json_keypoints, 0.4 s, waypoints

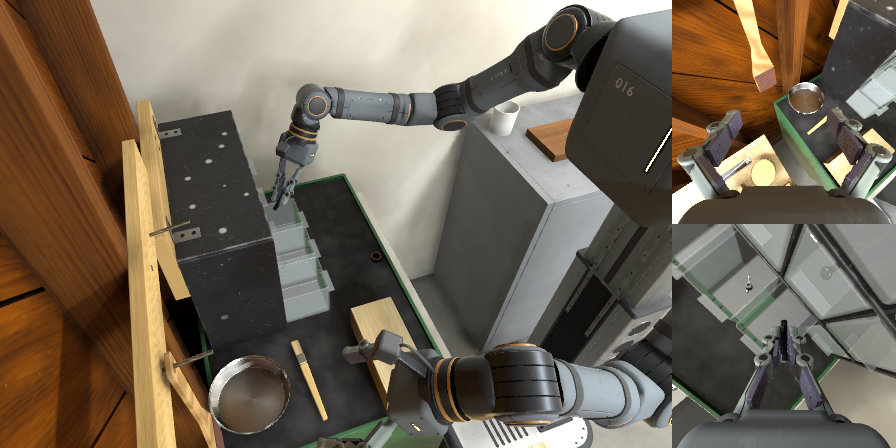R 620 -377 136, 46 24 -86, 69 -70 17, 8. L 678 192 319, 68 -43 -59, -55 -84 -2, 106. Camera 750 421 894, -21 -65 -73, -95 32 -1
{"right": {"points": [565.4, -405.2, 238.4, 610.5, -366.8, 133.2, 630.0, -386.7, 138.0]}, "left": {"points": [595.4, 244.1, 389.7, 643.0, 139.6, 317.7, 712.1, 244.9, 320.8]}}

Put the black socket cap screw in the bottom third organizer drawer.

{"right": {"points": [591.0, -389.1, 177.6, 639.0, -353.6, 73.1, 652.8, -367.7, 76.5]}, "left": {"points": [595.3, 244.1, 389.6, 643.1, 139.5, 317.8, 712.1, 244.9, 320.8]}}
